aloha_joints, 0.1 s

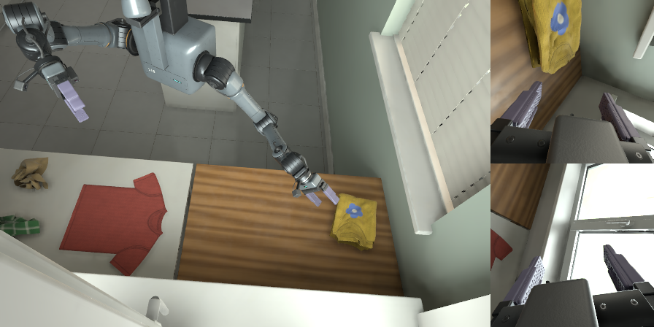R joints 116 8 -58 58 -71 13 -2, 575 121 1415, 33 82 -47, 17 44 88, 93. L joints -18 33 55 106 9 -74 123, 247 842 971, 11 85 -52, 7 51 85, 91. Torso joints 346. Base. Camera 904 759 2093, -49 -21 -84, -46 89 5
[-0.311, 0.581, 0.968, 1.851, 0.157, -1.295, 2.143, 0.97, 2.032, 0.137, -1.010, 1.007, -1.237, 0.233, -0.029, 0.99, 0.346, 0.000, 0.000, 0.000]

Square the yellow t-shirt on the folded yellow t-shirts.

[-0.200, 0.571, 1.031, 1.872, 0.066, -1.353, 2.066, 1.00, 2.032, 0.137, -1.010, 1.007, -1.238, 0.233, -0.029, 0.99, 0.346, 0.000, 0.000, 0.000]
